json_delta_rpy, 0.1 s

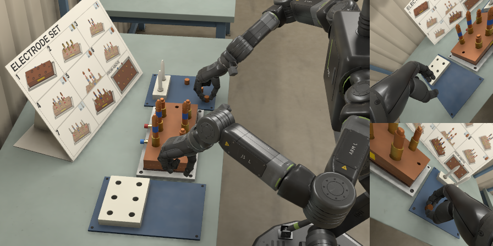R 443 -231 21, 0 0 -100, 100 0 0, 11, tips 15 34 124, 23 59 126, 6 60 125, -10 40 63, -21 39 57. L 482 322 179, 0 0 -100, -94 34 0, 26, tips 15 -26 125, 23 -67 125, 6 -68 125, -10 -40 66, -22 -39 59. Base. Camera 359 1396 1192, 8 -78 -62, -99 -10 0

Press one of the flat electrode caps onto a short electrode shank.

{"right": {"position": {"x": 0.2, "y": 0.2, "z": 5.1}, "grip": 0.00, "index": {"index_x": -0.3, "index_y": -1.2, "index_z": -0.9}, "middle": {"middle_x": 0.4, "middle_y": -0.5, "middle_z": -1.0}}}
